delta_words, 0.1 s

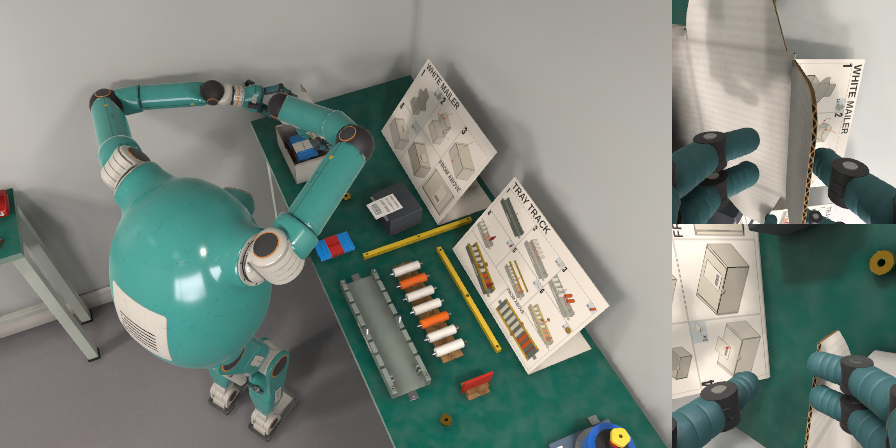R -34 1406 1332, 59 77 24, -72 64 -28, 29, tips 0 -24 146, 12 22 147, -12 23 147. L -170 1390 1461, 93 34 15, 33 -94 11, 30, tips 0 24 145, 12 -23 146, -12 -23 147. Base. Camera 1614, -2 81 59, 100 2 0

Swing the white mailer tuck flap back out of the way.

R right 0 close 1t500500500i500500500m500500500 L left 29 up 21 away 11 ccw 1 tipleft 4 close 1t500499500i500500500m500500500 B500500500
